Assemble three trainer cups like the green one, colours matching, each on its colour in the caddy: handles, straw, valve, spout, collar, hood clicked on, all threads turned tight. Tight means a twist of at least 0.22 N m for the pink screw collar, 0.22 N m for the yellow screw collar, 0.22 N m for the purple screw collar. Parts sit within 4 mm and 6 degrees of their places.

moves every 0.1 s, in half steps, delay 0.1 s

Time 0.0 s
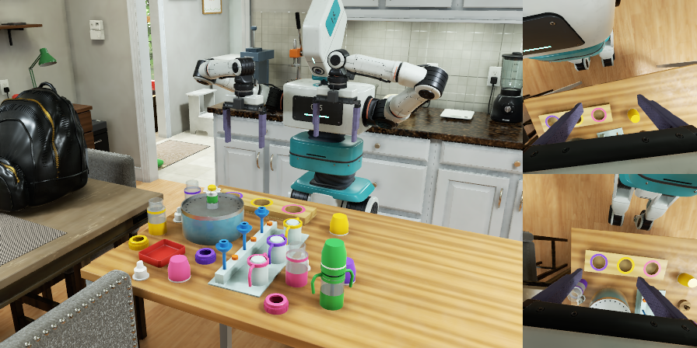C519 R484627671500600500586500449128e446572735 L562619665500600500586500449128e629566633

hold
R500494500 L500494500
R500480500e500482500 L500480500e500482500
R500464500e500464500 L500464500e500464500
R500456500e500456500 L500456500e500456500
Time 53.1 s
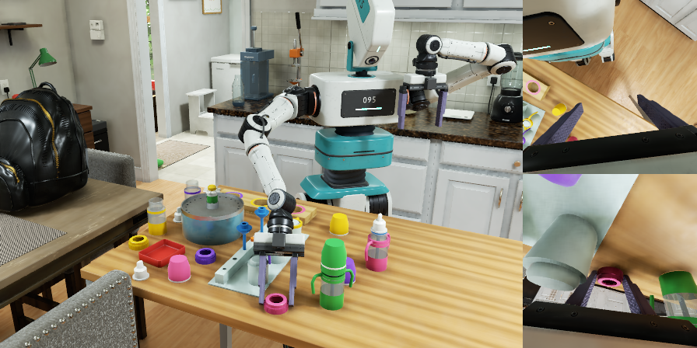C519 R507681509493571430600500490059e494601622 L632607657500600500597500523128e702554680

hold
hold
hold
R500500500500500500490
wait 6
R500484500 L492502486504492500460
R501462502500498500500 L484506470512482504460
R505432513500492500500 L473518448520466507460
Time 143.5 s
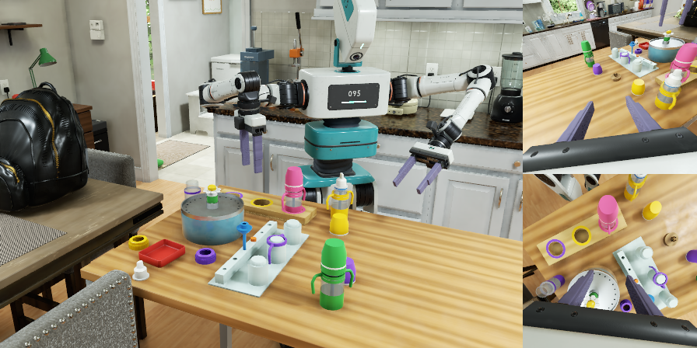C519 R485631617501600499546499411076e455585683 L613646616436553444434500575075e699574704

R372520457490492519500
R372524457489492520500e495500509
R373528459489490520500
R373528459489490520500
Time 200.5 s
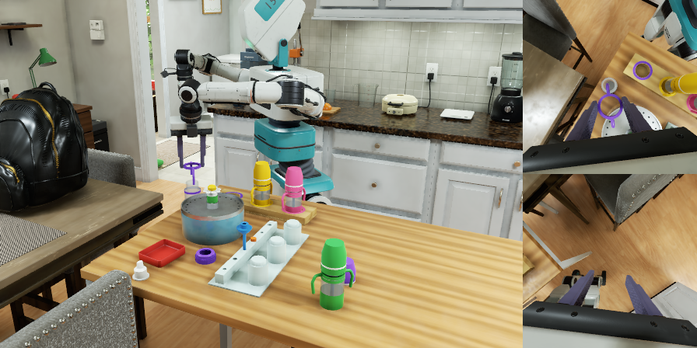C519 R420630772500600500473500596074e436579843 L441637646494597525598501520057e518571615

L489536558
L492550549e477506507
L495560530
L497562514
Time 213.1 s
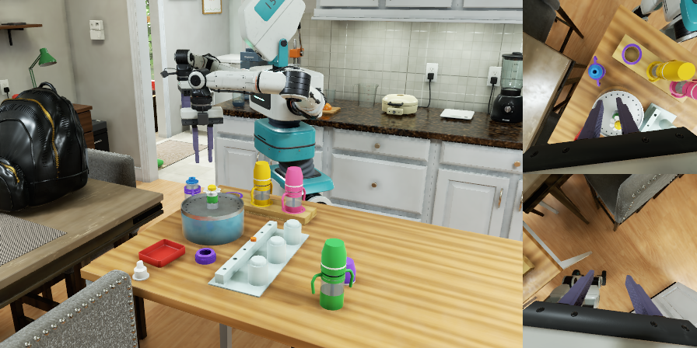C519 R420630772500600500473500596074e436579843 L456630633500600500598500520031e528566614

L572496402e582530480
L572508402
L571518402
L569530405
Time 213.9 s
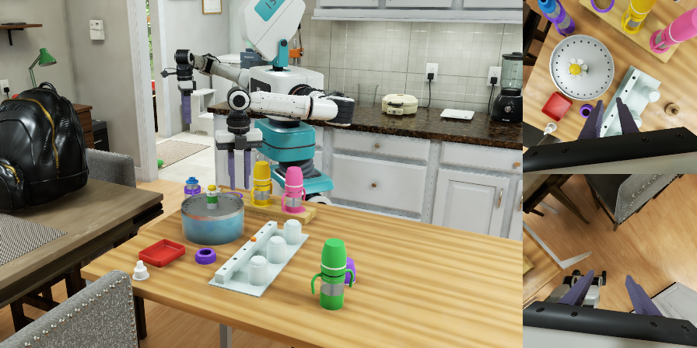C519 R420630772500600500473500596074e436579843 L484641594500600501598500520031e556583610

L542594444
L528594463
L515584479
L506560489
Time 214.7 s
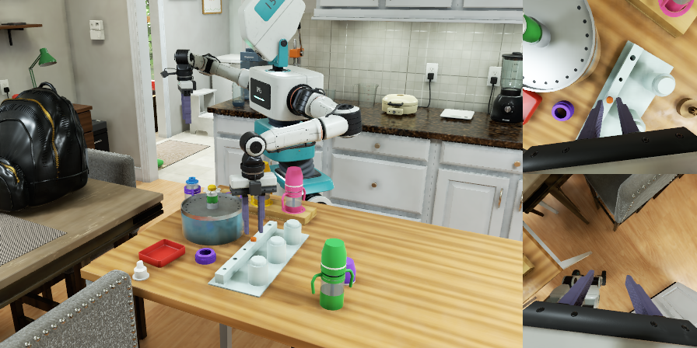C519 R420630772500600500473500596074e436579843 L493668583500600500598500520031e562591610

hold
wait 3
L500516500
L498532501
L498534501
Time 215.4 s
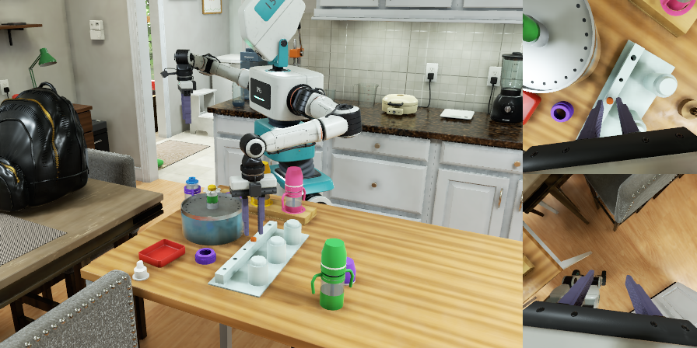C519 R420630772500600500472500596074e436579843 L493671583500600500598500520031e561591610

L500524500
L502512499
hold
hold
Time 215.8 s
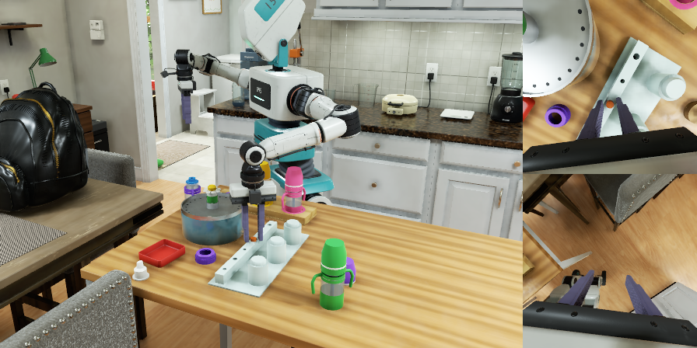C519 R420630772500600500472500596074e436579843 L493675583500600500598500520031e561591610

L500500500501500502479
hold
L498500501500500500500
hold
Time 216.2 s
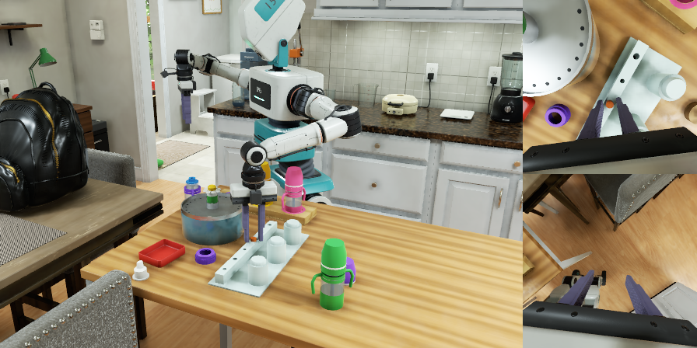C519 R420630772500600500473500596074e436579843 L493675583500600500598500520031e561591610

hold
hold
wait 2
L500484500
L500464500
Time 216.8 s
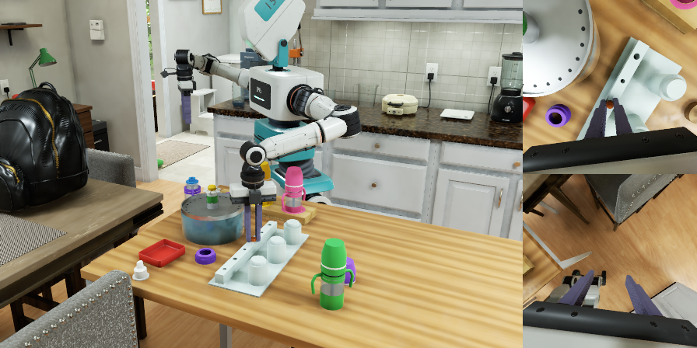C519 R420630772500600500473500596074e436579843 L493674583500600500598500520017e561591610

L496434506
L489410515
L476402531
L466404548
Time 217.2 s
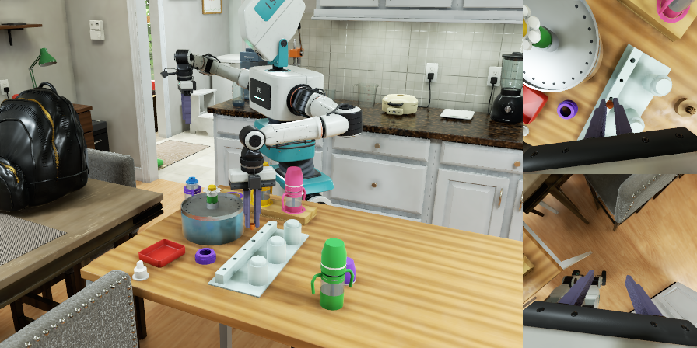C519 R420630772500600500473500596074e436579843 L491658585499600500598501520017e561590610

L455416564
L448428573
L440442580
L436454586e444458499
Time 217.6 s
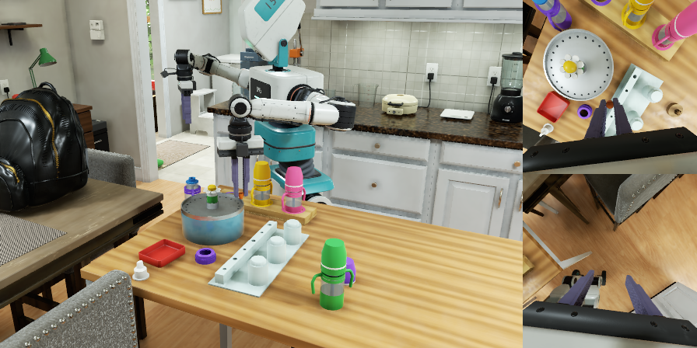C519 R420630772500600500473500596074e436579843 L482642598500600499598500520017e555585609

L433466590
L432472592
L432482594
L432490594
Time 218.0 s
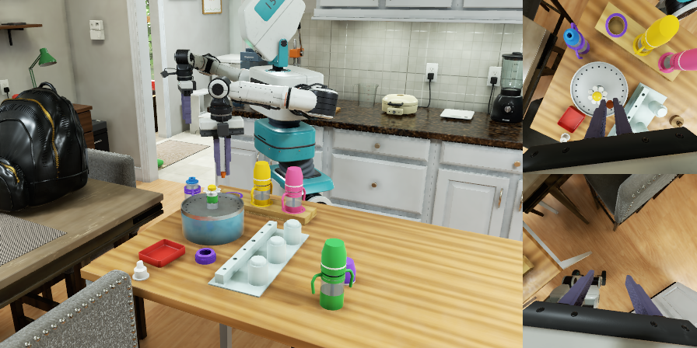C519 R420630772500600500473500596074e436579843 L465633620500600499598500520017e537575610

L430500593e420468521
L430508593e418470527
L432518592e417482529
L435530589e418492533
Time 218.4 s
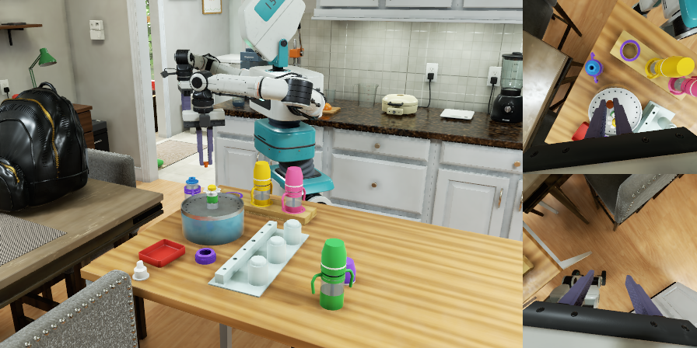C519 R420630772500600500473500596074e436579843 L452633638501600500598499520017e522569615

L447544571
L461550553
L479542528
L493530509
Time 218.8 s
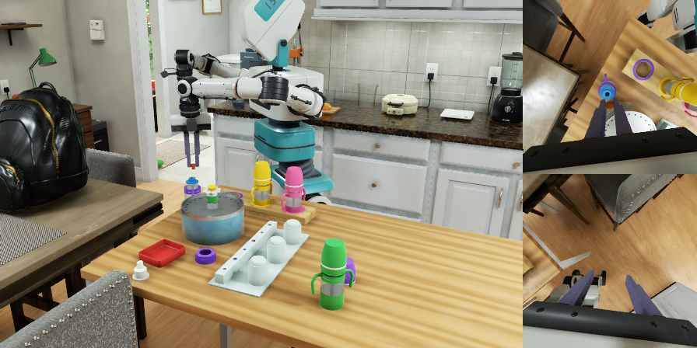C519 R420630772500600500473500596074e436579843 L440642655501600500598499520017e507570621

L498516501
hold
hold
hold
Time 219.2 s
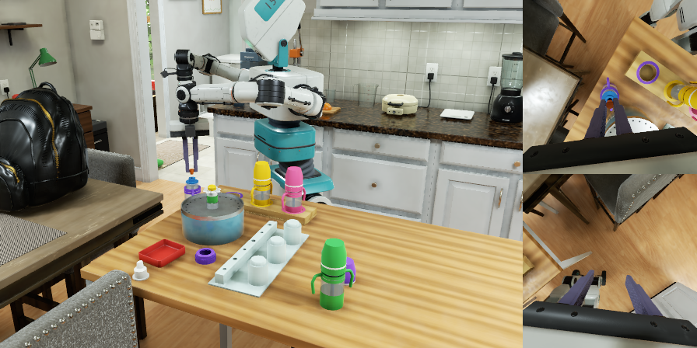C519 R420630772500600500473500596074e436579843 L439646656500600500598500520017e505571621

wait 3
L498512501
L498526501
L500528500
L500522500
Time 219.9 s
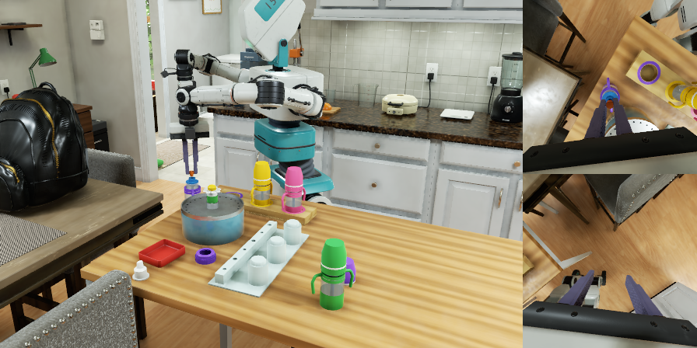C519 R420630772500600500473500596074e436579843 L439649656500600500598500520017e505573621

L500514500
hold
hold
L500502500500500500515
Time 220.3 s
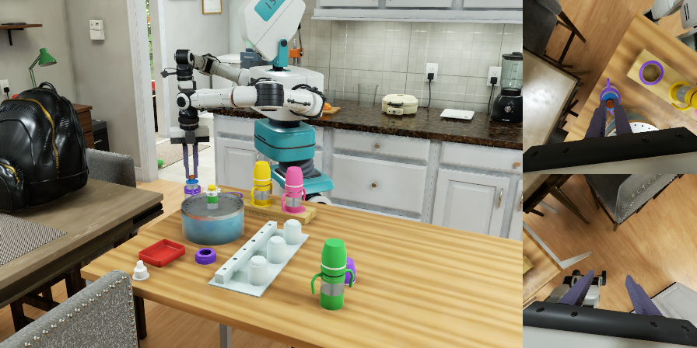C519 R420630772500600500473500596074e436579843 L439651656500600500598500520017e504574621

hold
hold
hold
hold
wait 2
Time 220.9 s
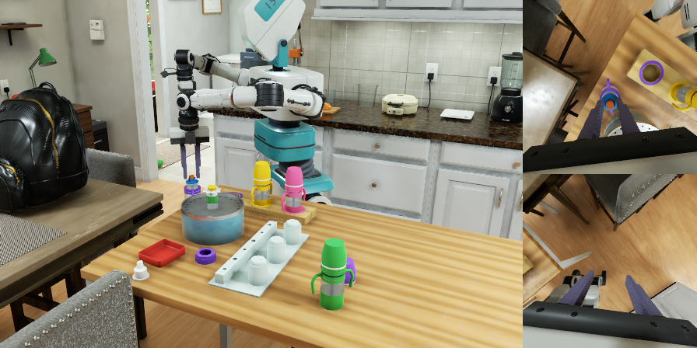C519 R420630772500600500473500596074e436579843 L439652656500600500598500520032e504574621

hold
L500488496497502499519
L499476487496506500500
L492474460487518499500
L486478424480528497500
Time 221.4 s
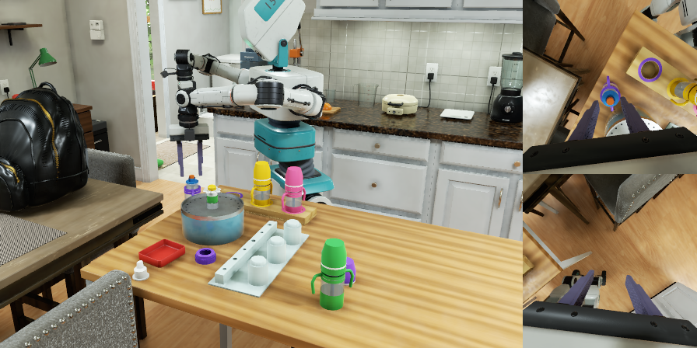C519 R420630772500600500473500596074e436579843 L439648654500600497599500516051e505573621

L482486397476532499500e506488500
L480492381476532499500e511492495
L478496375477530501500
L476502376477528503500
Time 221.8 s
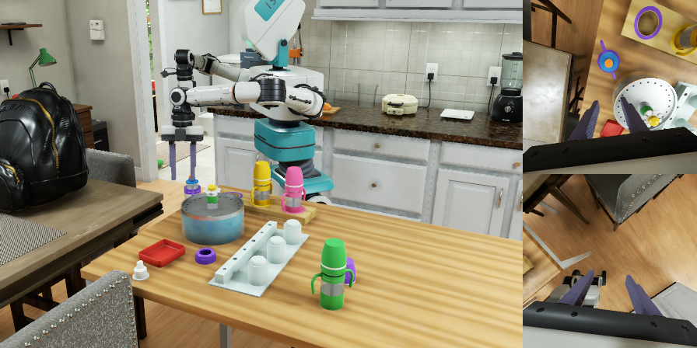C519 R420630772500600500472500596074e436579843 L434645627498597478599500490051e507571620

L476504378478528505500
L476506378478528505500
L475508379479528506500
L473510379480528508500
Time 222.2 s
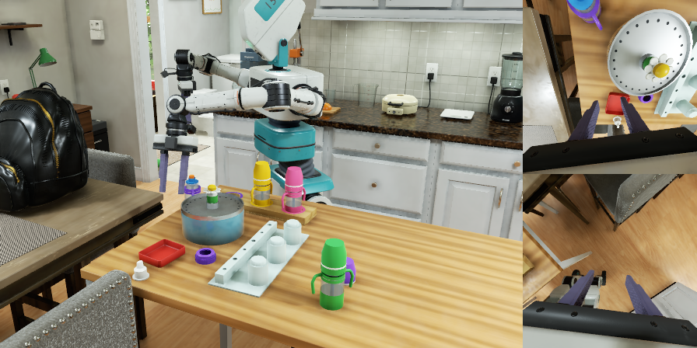C519 R420630772500600500472500596074e436579843 L429646603490593466596500471051e510574618

L474514381480526508500e515516490
L472516382480526510500
L472520382481528512500
L472524384481530512500
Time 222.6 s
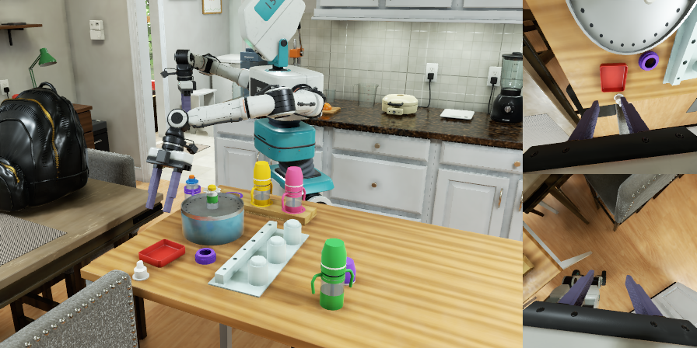C519 R420630772500600500473500596074e436579843 L423650573474586455587500450051e513580615

L472530388482530514500
L472538395483530516500
L476546413483528516500
L478548435484524515500
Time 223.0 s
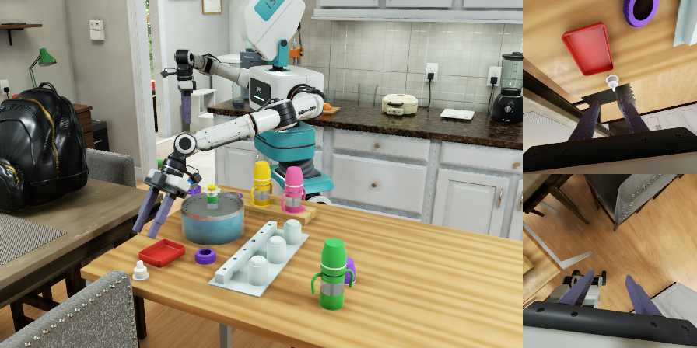C519 R420630772500600500473500596074e436579843 L418658550456576452573500432051e513590614

L485542463490518513500
L490530487495512509500
L497514497
L498504501499500503500
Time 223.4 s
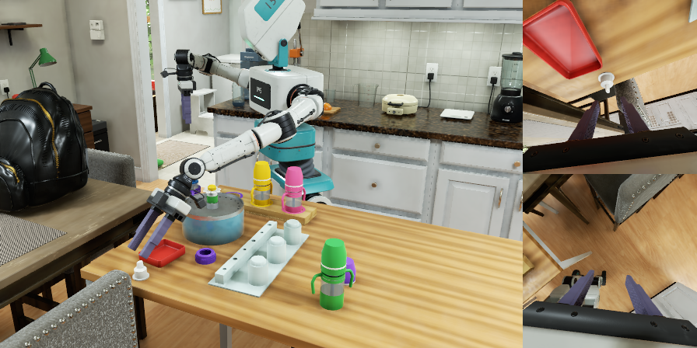C519 R420630772500600500473500596074e436579843 L416665545448571453566500425051e513596614

hold
hold
L500500500500500500500
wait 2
L499520503
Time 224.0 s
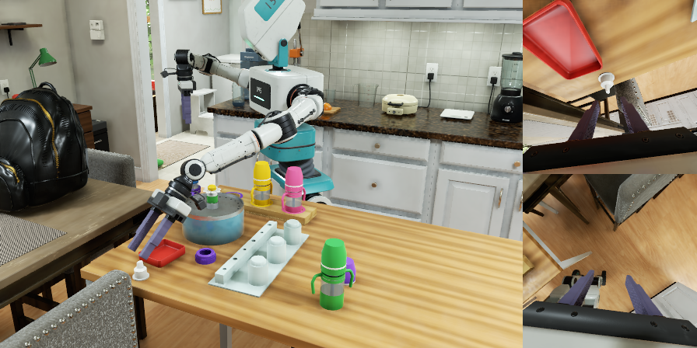C519 R420630772500600500473500596074e436579843 L416665545447571453567500425051e513596614

L499542503
L498558501
L500562500
L498550501
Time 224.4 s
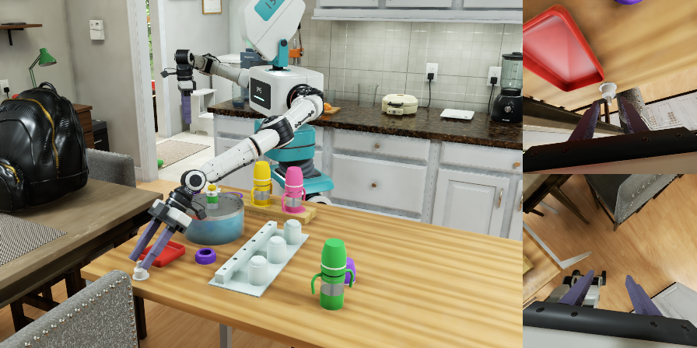C519 R420630772500600500472500596074e436579843 L415677546447571453567500425051e510603616

L500530500
L500514500
hold
hold
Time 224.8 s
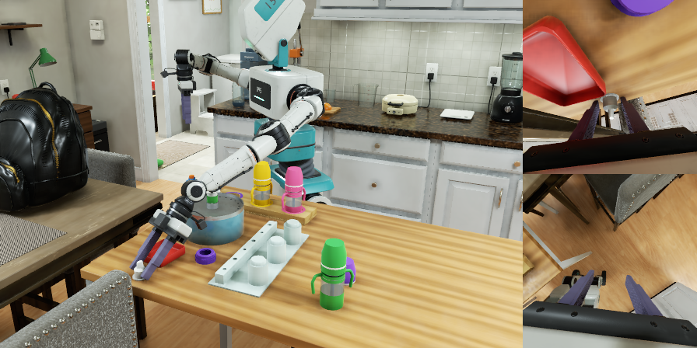C519 R420630772500600500472500596074e436579843 L415681545447571453567500425051e508606617

L500498500500500500473
hold
L500500500
hold
hold
